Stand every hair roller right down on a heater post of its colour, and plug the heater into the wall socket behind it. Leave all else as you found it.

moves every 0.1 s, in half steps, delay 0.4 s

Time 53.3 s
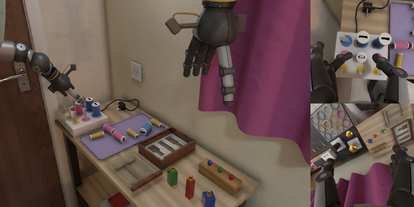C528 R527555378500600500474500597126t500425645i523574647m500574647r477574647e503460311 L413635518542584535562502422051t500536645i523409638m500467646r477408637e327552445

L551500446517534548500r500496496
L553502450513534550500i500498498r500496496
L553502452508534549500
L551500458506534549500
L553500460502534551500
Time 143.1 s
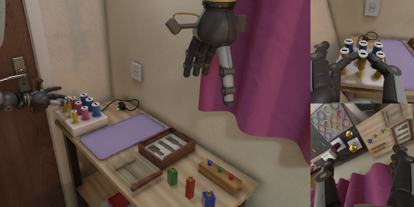C528 R527555378500600500474500597126t500425645i523574647m500574647r477574647e503460311 L403634510572528563566499425016t500519644i523422645m500485646r477412641e328554421

L498510499
L498510499
L498510499
L500508497
L500508497
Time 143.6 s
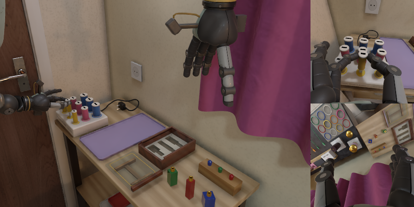C528 R527555378500600500474500597126t500425645i523574647m500574647r477574647e503460311 L403637510572527563566499425016t500519644i523422645m500485646r477412641e329556421

L498510499
L498510499
L498508499
L498508499
L498510499
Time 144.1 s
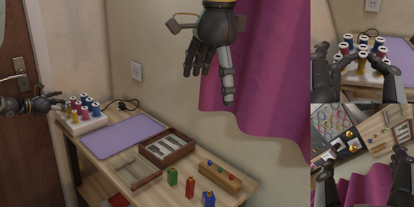C528 R527555378500600500474500597126t500425645i523574647m500574647r477574647e503460311 L403640510572528563566499425016t500519644i523422645m500485646r477412641e331557422

L500510500
L500508500
L498508499
L500508497
L498498499t500489496m500516493
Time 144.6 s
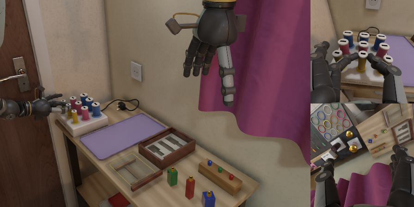C528 R527555378500600500474500597126t500425645i523574647m500574647r477574647e503460311 L403643510572528563566499425016t500519644i523422645m500485646r477412641e332559423

Lt500488496m500518492
hold
hold
hold
hold
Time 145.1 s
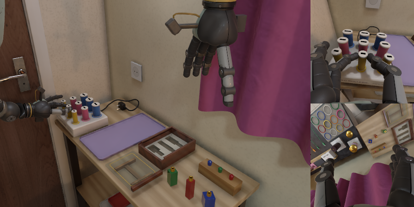C528 R527555377500600500474500597126t500425645i523574647m500574647r477574647e503460311 L403644510572528563566499425016t500519644i523422645m500485646r477412641e333559423

Lt500491497m500513495
L501496498t500497499m500505498
Lt500501500m500499500
L498496499
L498492499t500501500
L500488497t500501500m500500499
L500482497t500503500m500498500
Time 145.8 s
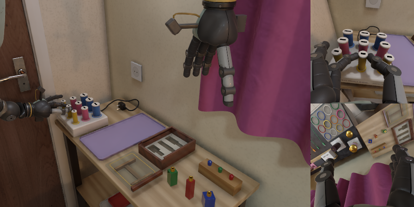C528 R527555378500600500474500597126t500425645i523574647m500574647r477574647e503460311 L403644510572528563566499425017t500519644i523422645m500485646r477412641e332559423

L498476499t500508500i500492496m500491500r500495497
L498470499t500511500i500484491m500487500r500492494
L498468499502500501500t500512500i500483490m500486500
L501470498510500513500t500512500i500484490m500488500
L504470495522500527500t500513500i500490493m500489500r500490492
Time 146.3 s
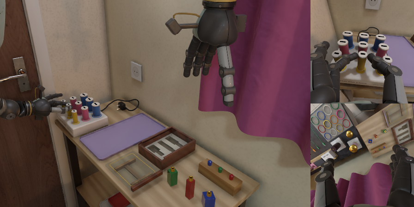C528 R527555378500600500474500597126t500425645i523574647m500574647r477574647e503460311 L403640510572528563566499425024t500523645i523421644m500481646r477411640e331557422

L512468494530500540500t500512500i500493495m500489500
L519468494534500548500t500508500
L524468498536502552500t500504500
L526470499535502556500i500498498r500498498
L530474503533504560500
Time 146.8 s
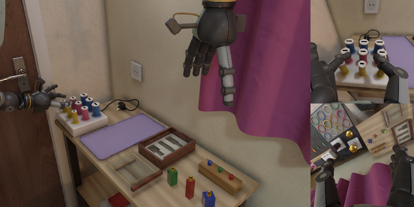C528 R527555378500600500474500597126t500425645i523574647m500574647r477574647e503460311 L404633510568531567565517426056t500538645i523400631m500464646r477404635e327552418

L532476507530504560500
L535478514527506560500r500498498e516524515
L536482519523508562500e523532522
L537484528519508564500r500497497e531540528
L538486533516510565500
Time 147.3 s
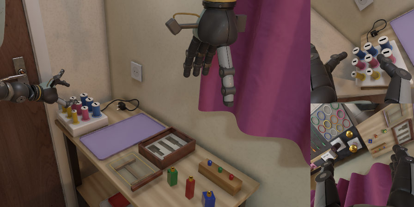C528 R527555377500600500474500597126t500425645i523574647m500574647r477574647e503460311 L411625511552540576540568438068t500543645i523399631m500458646r477399631e328553416

L540490537512512564500
L539492544508514566500
L538496549504516565500
L539500552499518564500
L539502554493520562500
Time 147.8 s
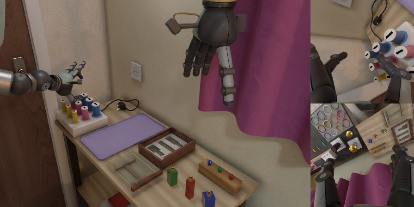C528 R527555377500600500474500597126t500425645i523574647m500574647r477574647e503460311 L422621519529551581481586453068t500543645i523399631m500458646r477400631e337564425

L540504557490522560500e566524602
L538506556487526558500
L536510555484530555500
L536512552479532552500
L536514549476536549500
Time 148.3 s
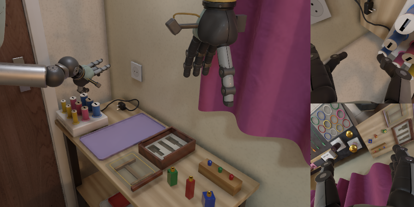C528 R527555378500600500474500597126t500425645i523574647m500574647r477574647e503460311 L432622532512563577433562459068t500543645i523399631m500458646r477400631e355574446

L536518542472540544500
L535522534470544540500
L534526525468548536500
L531530518467550530500
L528534509468552523500
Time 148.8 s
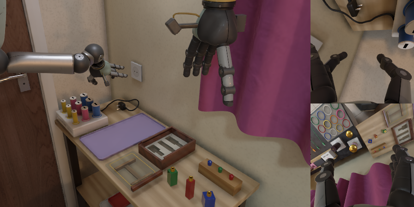C528 R527555378500600500474500597126t500425645i523574647m500574647r477574647e503460311 L443627548497580560402510483068t500543645i523399631m500458646r477400631e371576464

L526536505467554518500
L524538498468556513500
L522538491468558509500
L517540488470558503500
L513538490474554498500
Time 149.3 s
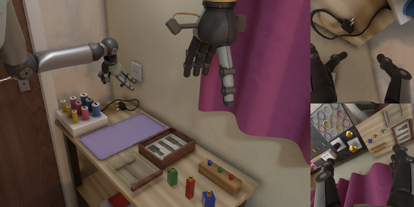C528 R527555378500600500474500597126t500425645i523574647m500574647r477574647e503460311 L451636552496593538405485526068t500543645i523399631m500458646r477400631e393579465

L506530492478544496500
L501520496485532496500
L498510496492516497500
hold
hold
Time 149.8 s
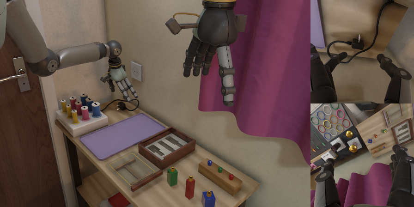C528 R527555378500600500474500597126t500425645i523574647m500574647r477574647e503460311 L457647550505599511432495573068t500543645i523399631m500458646r477400631e407575471

hold
L498498499
hold
L501506498t500497500i500498498m500504500r500498498e506500499
L504520498t500493500m500507500
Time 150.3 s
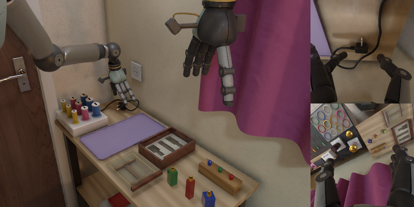C528 R527555378500600500474500597126t500425645i523574647m500574647r477574647e503460311 L457650549507600505440500580068t500543645i523399631m500458646r477400631e408574472

L506528499t500490500m500510500
L504528501t500488500m500511500
L502526497t500488500m500512500
L500522497t500488500m500511500
L498516496500498500500t500496499i500498498m500505499
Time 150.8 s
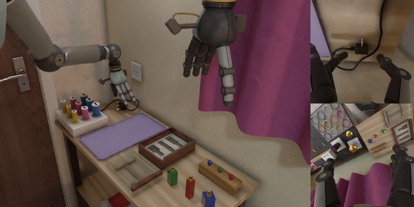C528 R527555378500600500474500597126t500425645i523574647m500574647r477574647e503460311 L458654550507600505440500580057t500539645i523400631m500464646r477400632e409573474

L498512493t500493498i500500499m500509498r500499499
L498510493t500493498i500501500m500511497r500500499
Lt500491499i500501501m500512498r500501501
Lt500491498m500513497
Lt500490498i500499499m500514497r500500499
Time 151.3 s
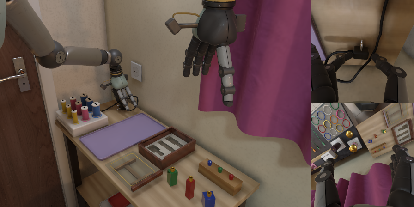C528 R527555377500600500474500597126t500425645i523574647m500574647r477574647e503460311 L458658550507600506439500579042t500531645i523401632m500472646r477401632e409572476

Lt500489498m500515497r500501500
Li500501501m500517496r500501501
Lt500488498i500503502m500518496r500505504
Lt500487497m500519495r500506504
Lt500487497m500520495r500503502
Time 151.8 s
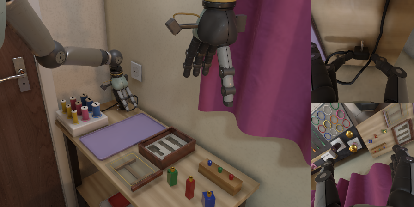C528 R527555377500600500474500597126t500425645i523574647m500574647r477574647e503460311 L458658550507600506439500579040t500530645i523403634m500472646r477404634e409572476

Lt500486496i500503502m500521494r500502501
Lt500485496i500505503m500522494r500504503
Lt500484496i500505503m500523493r500505503
L496506495500500500500t500483495i500505503m500524492
Lt500482495i500504502m500525492
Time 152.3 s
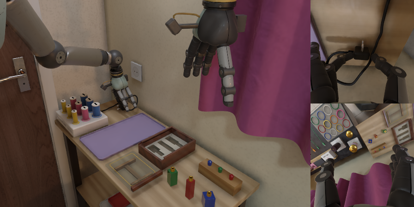C528 R527555377500600500474500597126t500425645i523574647m500574647r477574647e503460311 L458658550507600506439500579038t500530645i523406636m500474645r477407637e409572475

L495504496t500481494i500504502m500526491r500505503
Li500503502m500527490r500506504
Lt500480494i500502502m500528490
Lt500479493i500502501m500529489r500506503
Lt500478493i500503501m500530488r500505503
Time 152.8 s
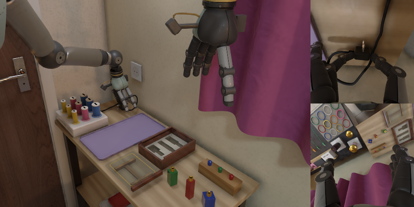C528 R527555377500600500474500597126t500425645i523574647m500574647r477574647e503460311 L458659550508600506439500580036t500529644i523414641m500475645r477410639e409572475

Lt500477492i500502501m500531487r500505503
Lt500478493m500530488
Lt500488497i500494497m500517495r500499499
L496502495t500505500i500487491m500495501r500491493
Lt500514500i500485490m500483501r500487490
L496500495t500516500i500486490m500481501
L496498495t500516500i500490493m500484500
L496492495t500513500m500491500r500497498
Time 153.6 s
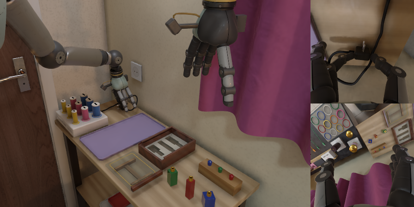C528 R527555377500600500474500597126t500425645i523574647m500574647r477574647e503460311 L458659550508600506439500580036t500529644i523415642m500475645r477410639e409572475

L498482496t500510500m500495500
L500472497t500504500m500500501
L500466497t500497500m500502500
L498464496i500498498
L500460497498500503500t500495501
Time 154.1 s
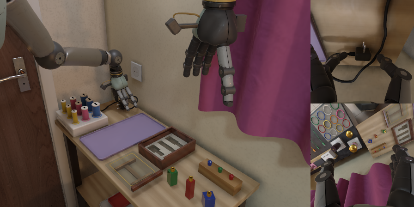C528 R527555378500600500474500597126t500425645i523574647m500574647r477574647e503460311 L458657550507600505439500579074t500548644i523399630m500456646r477397629e409573474

L500462500494500508500
L502472501489500514500
L500486500487500518500t500499500
L500496500489500514500
L500504497493500510500
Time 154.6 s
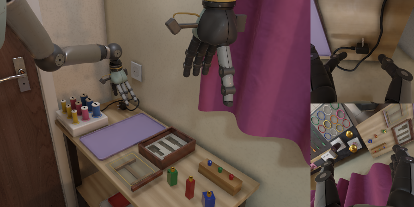C528 R527555378500600500474500597126t500425645i523574647m500574647r477574647e502460311 L458648549506600504439500579070t500545645i523399631m500458646r477397629e410573474

L497516498496500505500
L497524498
L497514498
L500502497
hold
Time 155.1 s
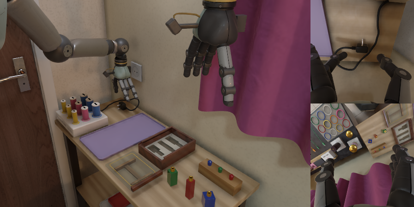C528 R527555378500600500474500597126t500425645i523574647m500574647r477574647e502460311 L458647550494600495439500579068t500543645i523399631m500458646r477397629e415567481

hold
hold
L501510498i500498498m500501500
L503524500t500496500m500504500
L502528501t500493500m500508500
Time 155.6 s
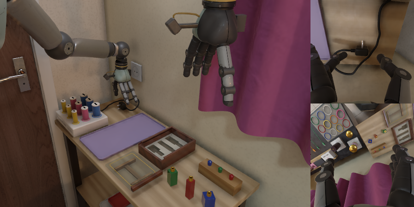C528 R527555378500600500474500597126t500425645i523574647m500574647r477574647e502460311 L458651550493600495439500579068t500543645i523399631m500458646r477397629e415566482

L499526502t500489500i500498498m500511500
L498522499500502500500t500488500m500512500
L498518496t500488500m500512500
L498508496m500507500
Lt500493499i500499499m500510498r500501501
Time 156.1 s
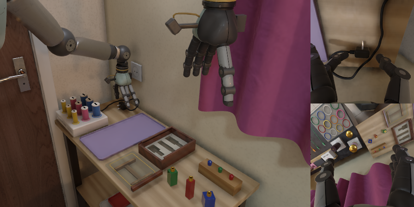C528 R527555378500600500474500597126t500425645i523574647m500574647r477574647e502460311 L459658550493600495440500580053t500537645i523400631m500466646r477397629e417563485

Lt500484495i500501501m500525492r500504503
Lt500475492i500504503m500537485r500507506
Lt500474490i500506505m500539483r500506505
Li500507505r500506505
Lt500474491i500507505r500506505
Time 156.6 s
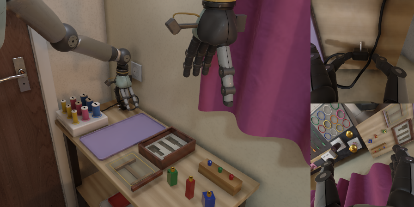C528 R527555377500600500474500597126t500425645i523574647m500574647r477574647e503460311 L459659551493600495440500580042t500531645i523401632m500471646r477398630e419561487

Lr500507505
Li500506504
Lt500475491i500505503
hold
Li500503501
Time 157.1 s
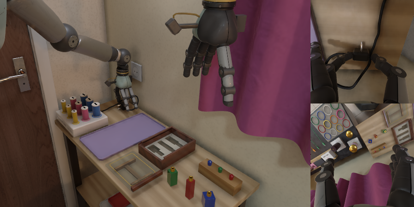C528 R527555378500600500474500597126t500425645i523574647m500574647r477574647e502460311 L459659551493600495440500580039t500529644i523410639m500472646r477407637e419561487

Li500503501r500502501
Li500503502
Li500505502
hold
Li500502501
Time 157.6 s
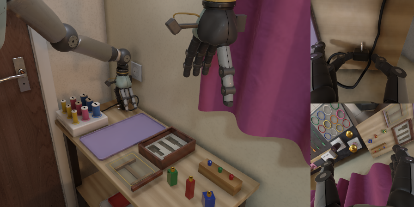C528 R527555378500600500474500597126t500425645i523574647m500574647r477574647e502460311 L459659551493600495440500580039t500529644i523416642m500472646r477410639e419561487

Li500502501
hold
hold
hold
hold
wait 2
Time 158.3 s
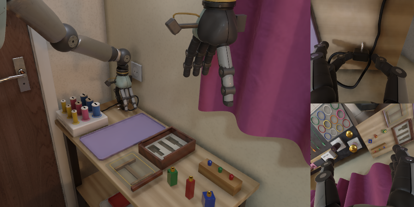C528 R527555378500600500474500597126t500425645i523574647m500574647r477574647e503460311 L459659551493600495440500580039t500530644i523422645m500472646r477411640e419561487

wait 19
Lr500498499
Lt500479493i500497499m500533487r500496497
L498500493t500493498i500487493m500514496r500496497
L498498493t500509500i500486492m500492500r500491493
L498496493t500513501i500481487m500486501r500492494
L496494495t500514500i500485489m500484500r500491493
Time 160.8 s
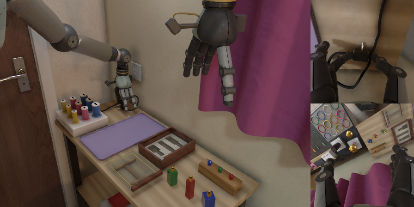C528 R527555378500600500474500597126t500425645i523574647m500574647r477574647e503460311 L459659551493600495440500580040t500530644i523421645m500472646r477409639e419561487

L496488495t500513500m500489500
L498478496t500505500m500496500r500496496
L501472496t500501500r500497497
L500468497m500501500r500497497
L498466496t500498500
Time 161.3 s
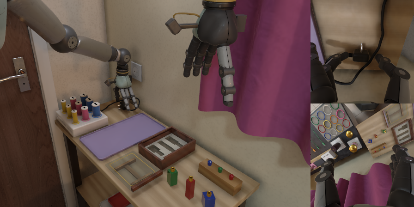C528 R527555378500600500474500597126t500425645i523574647m500574647r477574647e502460311 L459658551493600495440500580067t500543645i523399631m500458646r477400632e418562486

L498462496t500499500
L498460496
L498472496
L500492497
L500510497r500496496
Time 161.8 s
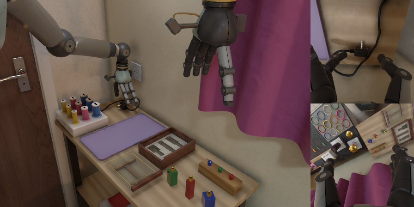C528 R527555378500600500474500597126t500425645i523574647m500574647r477574647e502460310 L459650550493600495440500580069t500544645i523398629m500458646r477400632e416565483

L498522499
L497516498
hold
hold
hold
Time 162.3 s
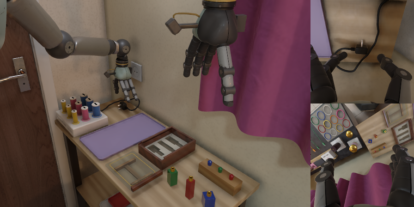C528 R527555378500600500474500597126t500425645i523574647m500574647r477574647e502460311 L459650550493600495440500580069t500544645i523398629m500458646r477400632e416565483

hold
hold
L501512498500496500500t500496500m500504500r500497497
L504526498t500493500m500507500
L504528498500496500500t500490500m500510500
L502524497501496498500t500488500m500511500
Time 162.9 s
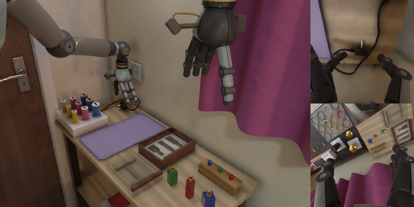C528 R527555378500600500474500597126t500425645i523574647m500574647r477574647e502460310 L459650550493600495440500580069t500544645i523398629m500458646r477400632e416565483

L501520498t500488500m500512500
L500518497t500488500m500511500
L498510496500500500500t500497500m500505499r500497497
L498506493t500489497i500502502m500518495r500499499
Lt500480494i500505504m500532488r500502501
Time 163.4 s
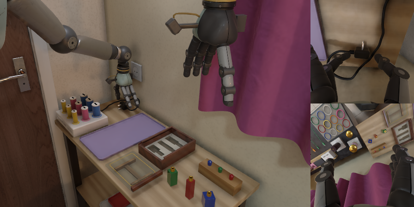C528 R527555378500600500474500597126t500425645i523574647m500574647r477574647e502460311 L460657551494600494437500578048t500534645i523398629m500468647r477401632e419561487

Lt500474491i500508506m500539483r500504503
Li500507505r500505504
Li500506505r500504503
Li500507504r500504503
Li500507504
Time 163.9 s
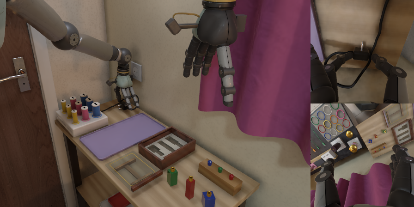C528 R527555377500600500474500597126t500425645i523574647m500574647r477574647e503460311 L460659551493600495437500578040t500530644i523401632m500472646r477404635e420560488

Li500507504r500505503
Li500507504
Li500507504
Li500507504r500507504
Li500505502
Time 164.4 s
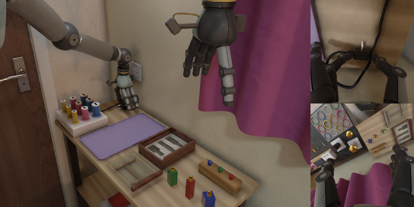C528 R527555377500600500474500597126t500425645i523574647m500574647r477574647e503460311 L460659551493600495437500578039t500530644i523412640m500473646r477407637e420560488

Lr500507504
Li500502501r500507504
hold
Lr500507504
hold
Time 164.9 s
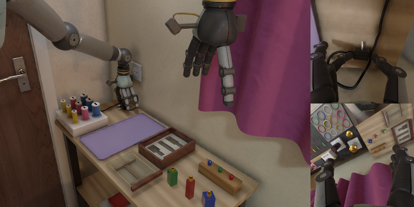C528 R527555377500600500474500597126t500425645i523574647m500574647r477574647e503460311 L460659551493600495437500578039t500530644i523422645m500473646r477410639e420560488

Lr500507504
hold
hold
Lr500507504
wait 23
Lt500479493i500497498m500532487r500504503
L498502493t500493498i500487493m500513496r500496498
Lt500509500i500483490m500492500r500489492
L496500495t500513501i500483489m500485501r500490492
L496496495t500515501i500487491m500483500r500490492
L498490493t500514501i500490492m500489500r500495495
L499478494t500506500m500496500r500498498
L499472494t500501500
L498468496t500498500i500499499m500501500r500497497
